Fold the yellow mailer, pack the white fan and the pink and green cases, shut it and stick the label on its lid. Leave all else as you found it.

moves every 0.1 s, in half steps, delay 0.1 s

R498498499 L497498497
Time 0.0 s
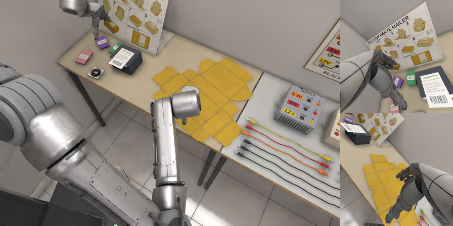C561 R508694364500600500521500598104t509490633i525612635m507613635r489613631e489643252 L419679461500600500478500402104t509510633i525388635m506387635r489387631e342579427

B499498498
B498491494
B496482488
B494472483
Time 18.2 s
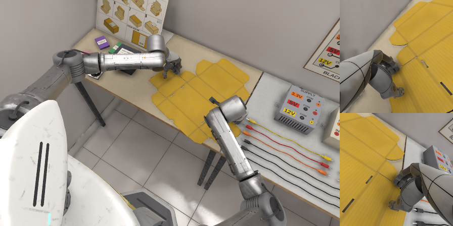C561 R557730364484598487573520565050t513518634i525584636m506584635r489584631e561688267 L494730433485598487427480435049t513482634i525416636m506416635r489416631e400663391

R477500480500492500500 L461500463498492501500
R481500480499490502500 L460498461499492502500
R485500481498488501500 L459498454499490502500
R489500480498488499500i499498499 L461500451498488499500
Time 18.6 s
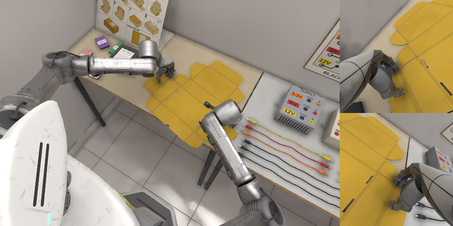C561 R552730361485598486570520569050t513518634i525584636m506584635r489584631e561690264 L485729426485598486431480431049t513482634i524416635m506416635r489416631e390664391

R491500481500486500500 L461500449498486499500
R491498483499486502500i499499500 L461500449499486502500
R493498483499486502500 L464500447499486502500
R493498483500488500500 L468498448498488501500
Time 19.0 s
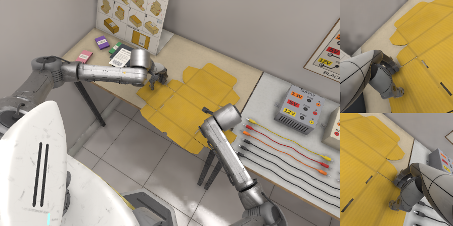C561 R550730357487598484563521575049t513518634i524583635m506584635r489584631e562690260 L477729416487598485438480424049t513482634i524417635m506416635r489416631e380667388

R494500484500488500500 L469498451498488501500e476506491
R494500484500488500500i501500500 L473500452499488502500i501500500e478506489
R494502486500488500500 L475500457499490502500
R495502488499492502500 L479500465499492502500
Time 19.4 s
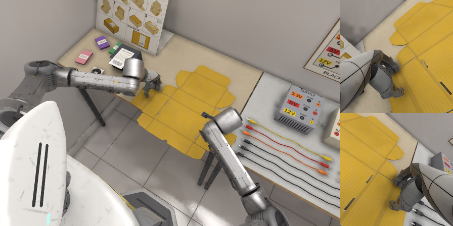C561 R549729354489598483555520581049t513518634i524584635m506584635r489584631e564689257 L471729406489598483445480419049t513482634i525417635m506416635r489416631e373669385

R496500493498496501500 L487500479
L497500491498498499500
hold
R501502498500500500500
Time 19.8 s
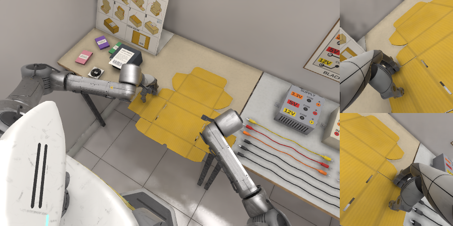C561 R548729353489598483552521583049t513518634i525584635m506584635r489584631e564688255 L468729401489598483448479417049t513482634i525417635m506416635r489416631e371671383

Ri500500501
R499500498 Li499500500
R500496500 L501496498
R513468506499500504500 L502478501i500499500
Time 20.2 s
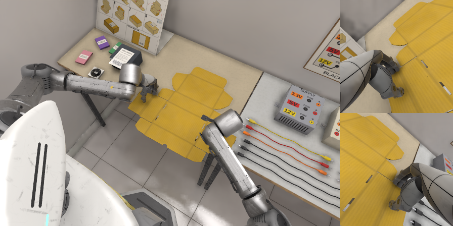C561 R548729353489598483552520583049t513518634i525583636m506584635r489584631e564688255 L468729401489598482448479417049t513482634i525417635m506416635r489416631e371671383

R527438514500502506500 L502462501502500501500
R533446522500512513500 L495470488505504497500
R531474528498524520500i500500499 L489490476506512493500
R528492531497528524500 L482502470507518492500
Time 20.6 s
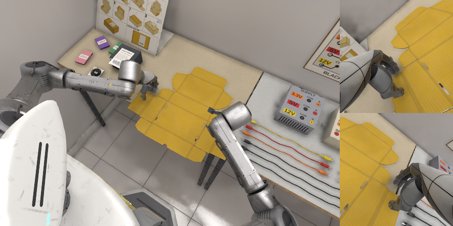C561 R553721356484597483554523581049t513518634i525583636m506584635r489584631e567685258 L468724401490598484447481417050t513482634i525416635m506416635r489416631e370669384

R529494534499530525500e496492532 L482504470507518492500
R530494532501530525500 L482506470507518492500
R531492530499530525500 L484504470507518490500
R529492530499530523500 L484504470507518490500
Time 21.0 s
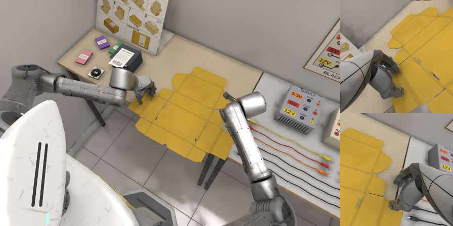C561 R558720363462592487564536568049t513518634i525583635m506584635r489584631e566683264 L465725395494599490436489424050t513482634i525416635m506416635r489416631e362669381

R529494530499530523500 L482504470507518492500
R529496530499530523500 L482506470507518492500
R529494530499530523500 L485506473505516491500
R529496530499530523500 L489518482504510495500e483500488
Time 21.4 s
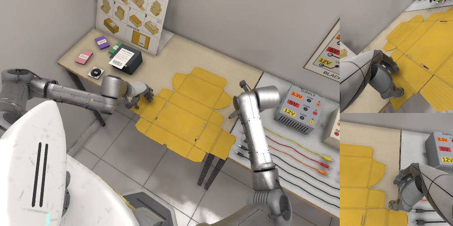C561 R563718370444583496570549552049t513518634i525583635m506584635r489584631e564682271 L462726389500600496426497433050t513482634i525416635m506416635r489416631e354670376

R529496530501530523500 L496528493501504498500e496508493
R529496530501530523500 L501520498
R527496527499530525500 L501506498
R525494528499530525500
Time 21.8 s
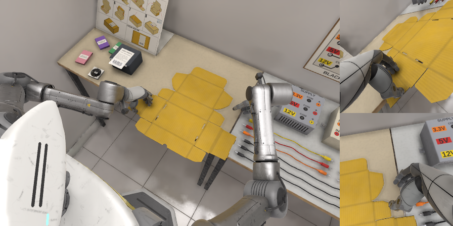C561 R569717378431571510569562536049t513518634i525583635m506584635r489584631e562680277 L461731387502600497423500437049t513482634i525416635m506417635r489416631e351671374

R525496528499530523500 L499502498500500500500
R518496530499530523500 L497500495505500497500
R511500533499530523500 L497500495510500495500
R504500535499530523500 L497500495511500493500t500501500m501500501
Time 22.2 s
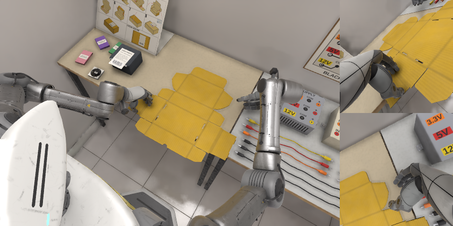C561 R574716385422558525562575521049t513518634i525583635m506584635r489584631e561677284 L461731387503600499423501437049t513482634i525416635m506416635r489416631e351671373

R502500536499530525500 L498500493512500493500
R499500537499530525500 L498502493513500491500
R499502537497530522500 L498502493513500491500m500500499
R499502537499530523500 L495502494512500493500
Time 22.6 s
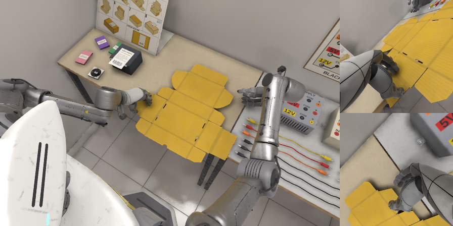C561 R574716394420543542550586508049t513518634i525583635m506584635r489584631e557674292 L461730387508599508423511437050t513482634i525416635m507416636r489416631e348675369

R500502535499530523500 L497502495511500493500m499500500
R498500535499530525500 L499500496508500494500
R497500537499530525500 Lt500501500
R497500537497532524500
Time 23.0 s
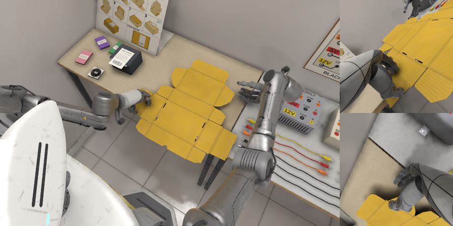C561 R575717403424529559534594497049t513518634i525583635m506584635r489584631e554671298 L460730386513598515423519439050t513482634i525416635m506416635r489416631e346678364

R498500535497532522500
R498500535499530523500
R493502536499528523500
R479504529498518514500
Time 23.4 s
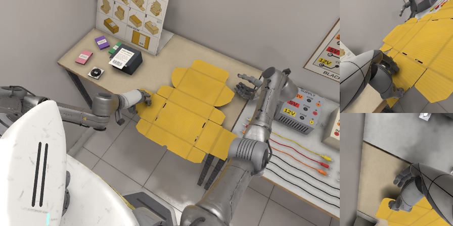C561 R575717412435517574515598491049t513518634i525583635m506584635r489584631e550666305 L460731386513598515423520439050t513482634i525416635m506416636r489416631e346678364

R463508524
R456504522
R452498521
R452498519
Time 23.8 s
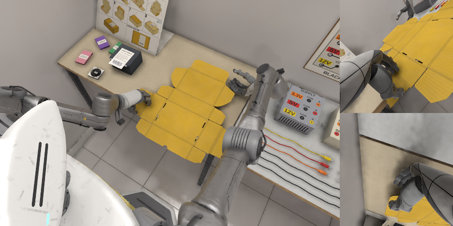C561 R569718420440514579508599489049t513518634i525583635m506584635r489584631e546662311 L460731386513598515423520439050t513482634i525416635m506416636r489416631e346678364

R456496520 Lt500501501
R472496510
hold
hold
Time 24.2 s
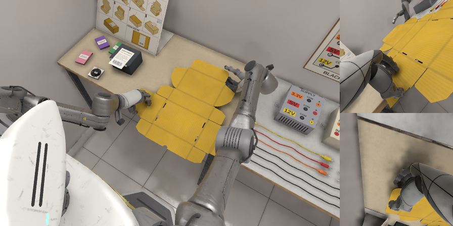C561 R561718424440514579508599489049t513518634i525583635m506584635r489584631e542664313 L460730386513598515423520439049t513482634i525416635m506416636r489416631e346678364

hold
Lt500501500m501500500
hold
R498496491
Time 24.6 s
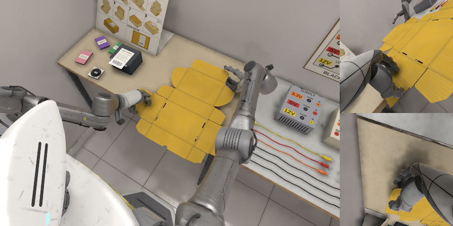C561 R561718424440514579508599489049t513518634i525583635m506584635r489584631e542664312 L460730386513598515423520439049t513482635i525416635m507417635r489416631e346678364

Lm500499499
hold
Lt500501499m500499500
hold
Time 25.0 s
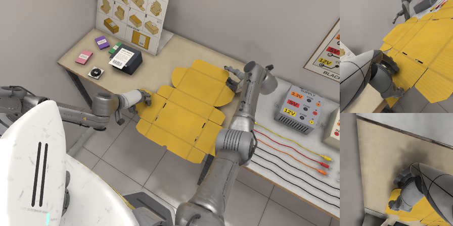C561 R561718424440514579508599489049t513518634i525583635m506584635r489584631e542666312 L460731386513598515423520439050t513482634i525416635m507416635r489416631e346678364

R498496493502500499500 L500500500498500501500t500503499i500499500m500499500r500498500
R495492490509500497500 L501498502488500507500t499506500i500495500m500495500r500495500
R493488488517500493500e504556457 L505494506477498514500t498509500i500494500m499493500r500493500
R493486488521500492500 L509490511476492516500t499509500i500495500
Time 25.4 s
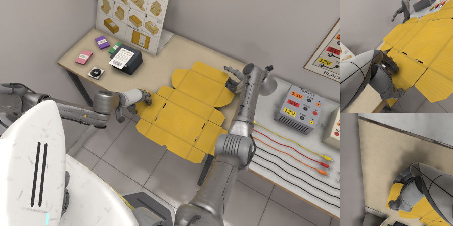C561 R560717423440512579510599493049t513518634i525583635m506584635r489584631e542670309 L460731387509599509423513438056t513485634i525413635m507413635r489412631e347677366

R494484486525500493500 L513486519481484513500t499503500m500495501
R494484486525500493500 L516490524491476508500t500499500
R494484486524500490500 L519494529501468502500e545522511
R493484488524500490500 L519496533506462502500
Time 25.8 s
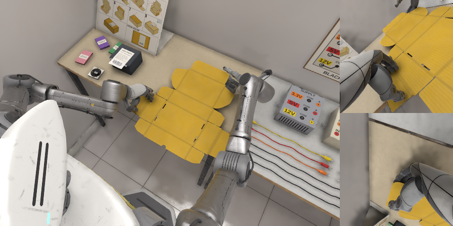C561 R559714421441503580517598509049t513518634i525584635m506584635r489585631e541682299 L463729391502600498432500427065t512490634i525410635m507409635r489409631e354674374

R493486488523500492500e498528472 L519500533504464501500
R497490491516500494500e501514482 L515508521504476501500
Re504502495 L507520506
R497496497i500499501 L501526498m500499500
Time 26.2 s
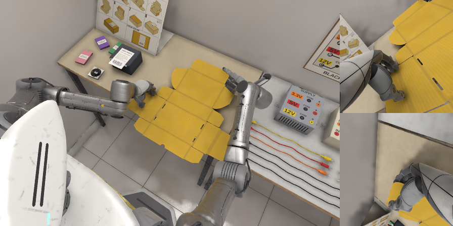C561 R558712419440496580523595521050t513518634i525584635m506584635r489584631e541688293 L466730397501600501449502414064t512489634i525410635m507409635r489409631e363679374

L499526496
L497528495t500499501
R500498500502500501500m500499500 L497528497500500500500m499499501
R494480492510496495500e511508485 Lt500498501
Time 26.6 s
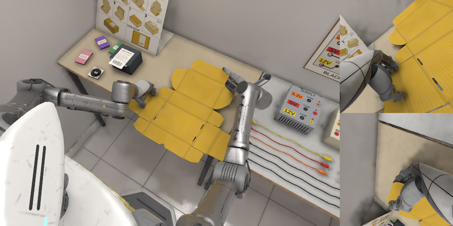C561 R558711419440496580523595522050t513518634i525584636m506584635r489584631e541688293 L466731397501600501449501414065t512490633i525409635m507409635r489409631e364680374

R487456481519490485500i499499499 Lt500498501
R485444474523488480500
R483442472523486478500 L495528494t500497501
R482442470523486478500
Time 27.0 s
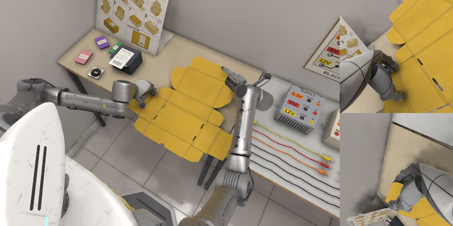C561 R555702415435493575532588535050t513518634i524584635m506584635r489584631e542691287 L466731397500600501448501414064t512490634i525410635m506409635r489409631e364680374

R481444467524486476500m500498500 Lt500497501
R477448464522486475500
R474450461520484475500i500498500 Lt501496501
R475452459520486475500 Lm500499501
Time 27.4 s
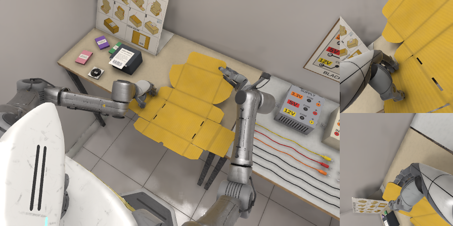C561 R550691407426495567542574552050t513518634i524584635m506584636r489584631e544695279 L466731397500600501448501414064t512490634i525410635m506409635r489409631e364680374

R473456456520488475500i501498500 Lt500498500
R469458451523490478500 Lt500495500i499502500m500501500
R466460446527494481500 Lt500491499i499505500m500503500
R464464441530498482500i500498500 Lt500489500i499506500
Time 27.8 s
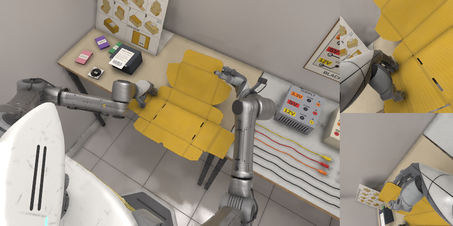C561 R544682397421499561550556566049t513518634i525584635m506584636r489584631e545699270 L466731397500600501448501414064t512490634i525410635m506409635r489409631e364680374

R462470438530498482500 Lt500491500i499505500
R458474431532498483500 Lt500493500i500503500m500502500
R455478426532498483500 Lt500494500i500501500
R452484423532498483500 Lt500496500m500501500
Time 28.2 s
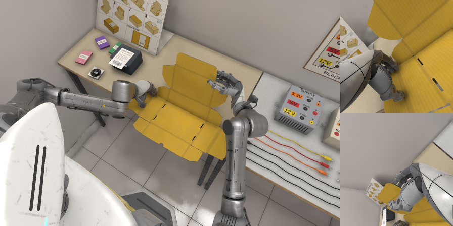C561 R536676383420497561556532576049t513518634i525583635m506583636r489584631e540707257 L466731397500600501448501414063t512490634i525411635m507410635r489409631e364680374

R451492420532498483500i499500500m501499499 Lt500496500
R450500418532498483500i500501500 Lt500497500i500499500
R448508415533498481500
R447518413532498483500
